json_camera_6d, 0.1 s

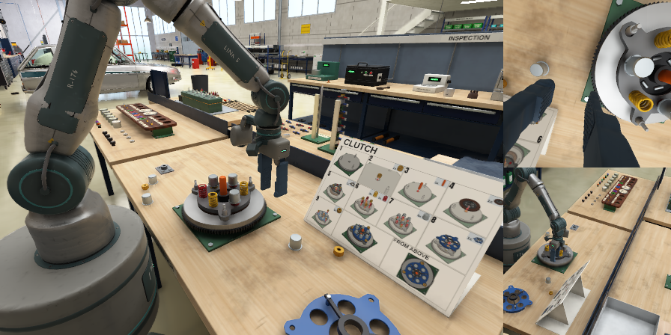R 43 51 734, 0 90 43, -60 -34 72, 46. Base. Camera 494, -1 -91 -42
{"arm": {"position": [0.043, 0.051, 0.734], "rotation": [-0.799, 0.257, -0.543, -0.601, -0.342, 0.723], "gripper": 0.046}, "base": [0.000, 0.000, 0.000]}

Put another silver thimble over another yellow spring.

{"arm": {"position": [0.076, 0.095, 0.712], "rotation": [-0.799, 0.258, -0.543, -0.601, -0.332, 0.727], "gripper": 0.045}, "base": [0.000, 0.000, 0.000]}
